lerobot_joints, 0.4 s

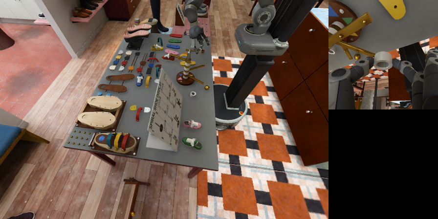R joints 12 31 9 118 -8 63 97, 429 33 191, -36 23 -90, -56 -83 0, 37, tips 0 -31 175, 30 104 173, 0 28 178, -30 98 175. Torso joints 826. Base. Camera 616 1067 858, 6 -54 -84, -100 -8 -1
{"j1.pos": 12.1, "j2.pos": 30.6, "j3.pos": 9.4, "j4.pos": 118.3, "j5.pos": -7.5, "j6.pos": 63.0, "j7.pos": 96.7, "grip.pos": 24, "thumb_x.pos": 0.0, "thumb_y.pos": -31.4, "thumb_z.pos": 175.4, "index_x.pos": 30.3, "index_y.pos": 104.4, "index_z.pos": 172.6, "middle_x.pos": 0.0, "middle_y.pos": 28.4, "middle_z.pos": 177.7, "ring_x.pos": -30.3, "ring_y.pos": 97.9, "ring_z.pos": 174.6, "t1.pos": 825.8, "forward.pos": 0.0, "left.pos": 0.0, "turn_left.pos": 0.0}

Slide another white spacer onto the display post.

{"j1.pos": 5.9, "j2.pos": 26.7, "j3.pos": 11.9, "j4.pos": 107.8, "j5.pos": -12.6, "j6.pos": 79.5, "j7.pos": 97.3, "grip.pos": 14, "thumb_x.pos": 0.0, "thumb_y.pos": -18.0, "thumb_z.pos": 171.5, "index_x.pos": 30.3, "index_y.pos": 108.1, "index_z.pos": 169.4, "middle_x.pos": 0.0, "middle_y.pos": 8.6, "middle_z.pos": 171.3, "ring_x.pos": -30.3, "ring_y.pos": 94.9, "ring_z.pos": 175.8, "t1.pos": 825.8, "forward.pos": 0.0, "left.pos": 0.0, "turn_left.pos": 0.0}
